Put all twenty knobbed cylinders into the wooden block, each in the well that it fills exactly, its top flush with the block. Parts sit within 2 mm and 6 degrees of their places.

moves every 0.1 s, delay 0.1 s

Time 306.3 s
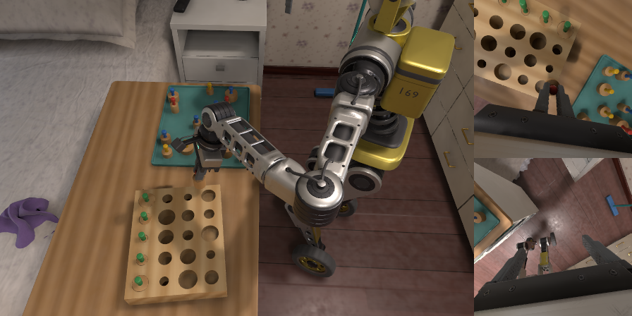C554 R547673545500600500546500589110e617600556 L468699377471595491472500596015e534644329

L479500448500485501500
L479500447499486501500
L480500447499485500500
L480500448500485500500
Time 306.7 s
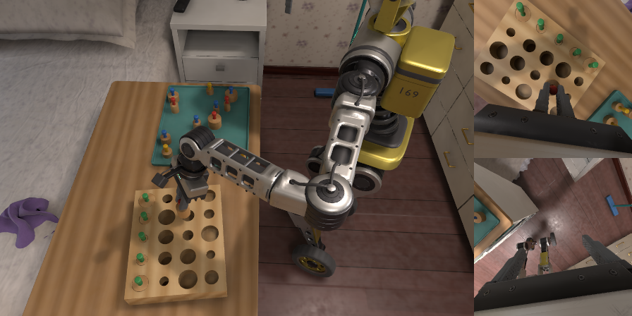C554 R548673545500600500546500589110e616600556 L459699355473595486452500588015e538645328

L481502450500486500500
L484507458499488500500
L488512469499491501500
L494512483
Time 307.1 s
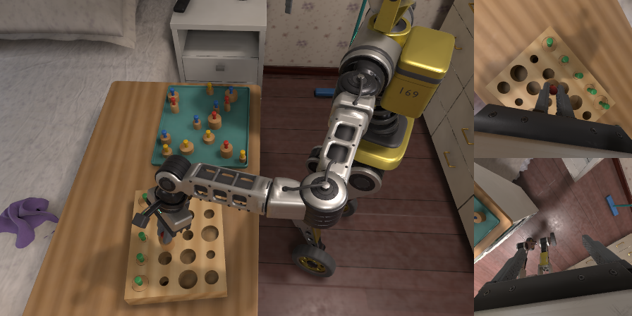C554 R548673545500600500546500589110e616600556 L452700334477595481435500576015e535645329

L498508495
L499503501500500500500
hold
L500501500
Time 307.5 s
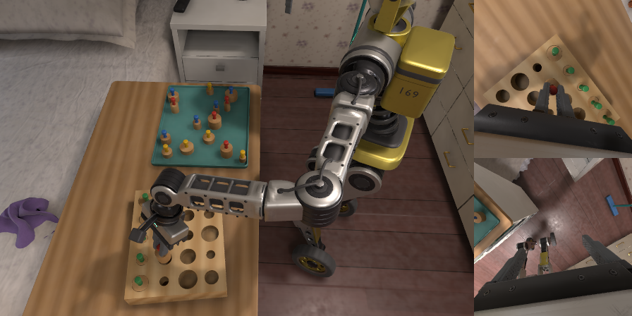C554 R548673545500600500546500589110e616600556 L450704329477595479432500573015e533645330

hold
hold
hold
L500504501
L500508501
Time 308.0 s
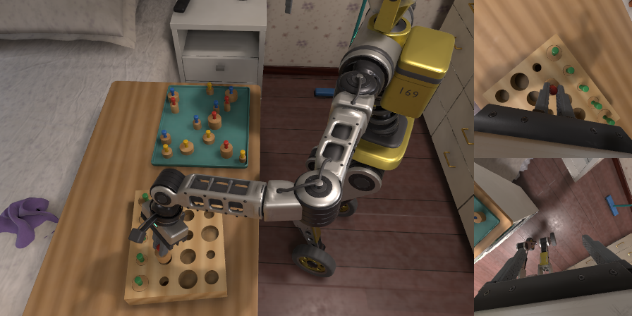C554 R548673545500600500546500589110e616600556 L450704329477595479432500573015e533645330

L500510501
L500510500
L500513500
L500516500
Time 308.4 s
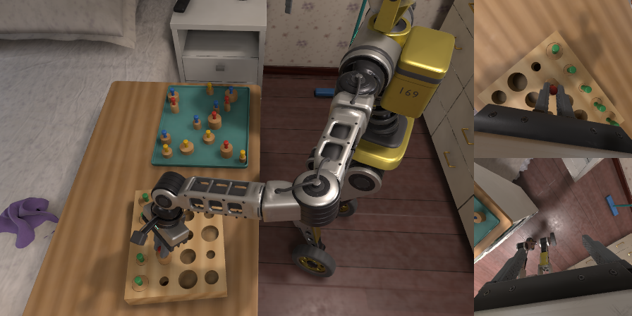C554 R547673545500600500546500589110e616600556 L450708330477595479432500573015e533645330

L500516500
L500514500
L500510500
L500507500
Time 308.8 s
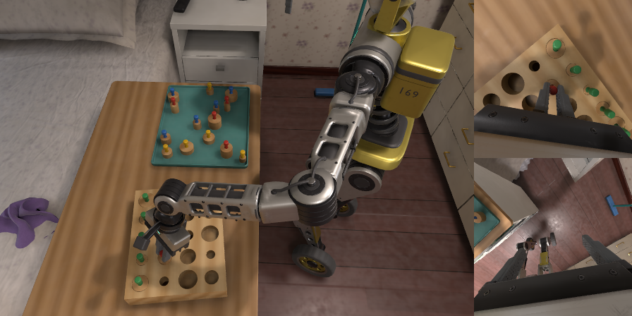C554 R547673545500600500546500589110e616600556 L450715330477595479432500573015e532645331

hold
hold
hold
L500502500500500500522
hold
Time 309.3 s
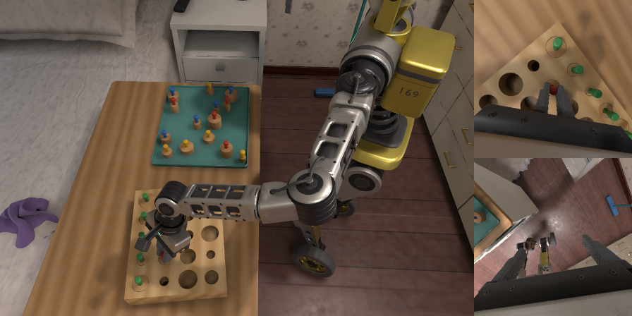C554 R548673545500600500546500589110e616600556 L450716330477595479432500573015e531645331

L500501500
hold
L501492501
L501480502
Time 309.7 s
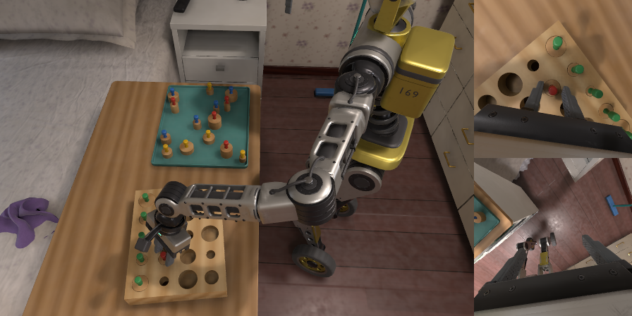C554 R548673545500600500546500589110e616600556 L450717330477595479432500573037e531645331

L505476513500503500500
L512481532500509500500e511501495
Re501502500 L518489545500512500500e512503495
L519495549500513500500e509501496
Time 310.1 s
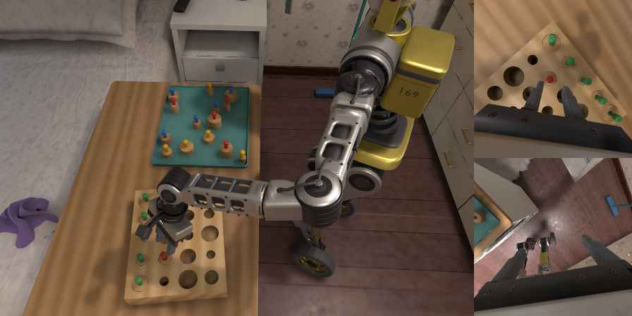C554 R548673545500600500546500589110e617600556 L452709336476595480436500577037e535645329

L519498550500513500500e504499498
L520500550500513499500e500500500
L520500550500513499500e497500501
L520500550501513500500e494500502
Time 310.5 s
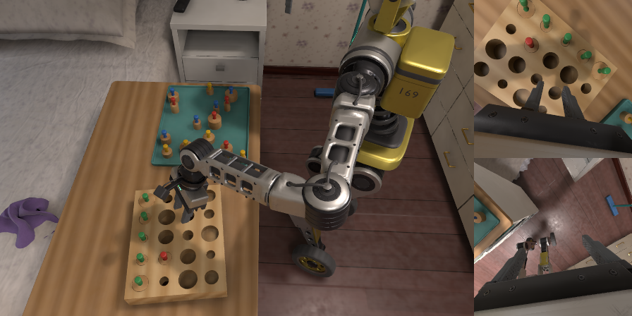C554 R547673545500600500546500589110e617600556 L461707357473595485452500588037e537645328

L520501550501513500500e490500504
L520501550500513499500e486500506
L520500550500513499500e482501508
L520500551500513500500
